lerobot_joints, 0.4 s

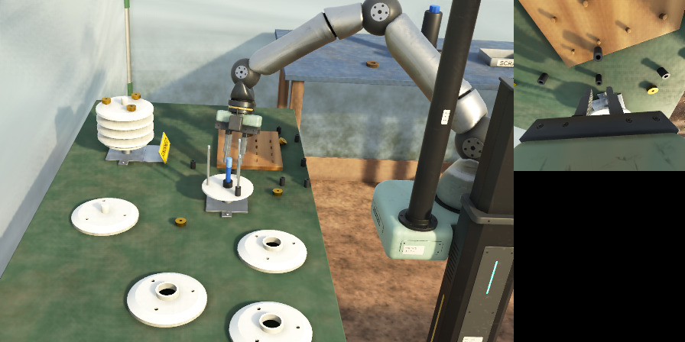R joints -52 45 27 85 3 54 85, 169 576 54, -36 10 -93, -26 -97 0, 26. Torso joints 495. Base. Camera -1235 608 774, 88 -6 -47, -3 -100 6
{"j1.pos": -51.5, "j2.pos": 45.4, "j3.pos": 27.4, "j4.pos": 85.2, "j5.pos": 3.5, "j6.pos": 54.0, "j7.pos": 84.5, "grip.pos": 24, "t1.pos": 494.9, "forward.pos": 0.0, "left.pos": 0.0, "turn_left.pos": 0.0}

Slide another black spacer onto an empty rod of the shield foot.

{"j1.pos": -51.8, "j2.pos": 47.3, "j3.pos": 26.9, "j4.pos": 85.8, "j5.pos": 3.2, "j6.pos": 51.7, "j7.pos": 83.9, "grip.pos": 24, "t1.pos": 494.9, "forward.pos": -0.1, "left.pos": 0.0, "turn_left.pos": 0.0}
